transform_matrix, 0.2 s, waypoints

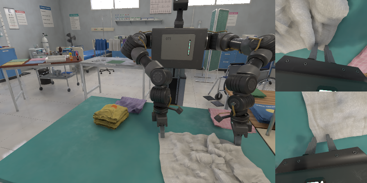R 596 -58 800, -2 10 -99, 99 11 -1, 33. L 608 279 795, 6 13 -99, -98 20 -3, 22. Base. Camera 1242 -55 1277, -91 -18 -37, -19 98 0
right matrix: -0.111 0.994 -0.020 0.596 0.989 0.112 0.099 -0.058 0.100 -0.009 -0.995 0.800; gripper: 0.033
left matrix: -0.194 -0.979 0.056 0.608 -0.971 0.200 0.129 0.279 -0.138 -0.029 -0.990 0.795; gripper: 0.022
base: 0.000 0.000 0.000

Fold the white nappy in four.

right matrix: -0.111 0.994 -0.021 0.596 0.989 0.112 0.099 -0.058 0.100 -0.010 -0.995 0.800
left matrix: -0.194 -0.979 0.056 0.612 -0.971 0.200 0.130 0.277 -0.138 -0.030 -0.990 0.794; gripper: 0.028
